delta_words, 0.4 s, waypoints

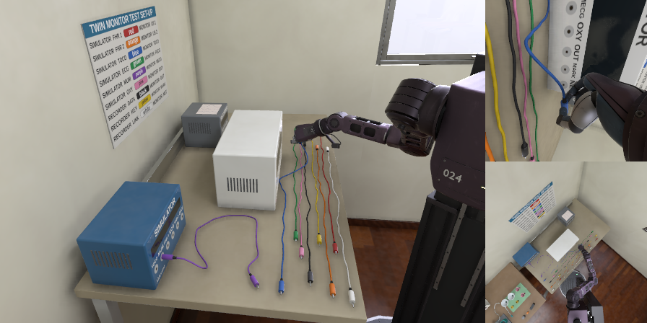R 196 592 1184, -16 65 74, -98 0 -21, 4, tips 14 25 91, 16 46 92, 5 39 52, -9 36 47, -18 35 42. Base. Camera 666, -2 49 87, 100 4 0

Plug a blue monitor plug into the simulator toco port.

R right 0 close 4t503511494i502489493m500500500r500500500l501499501 B517543500
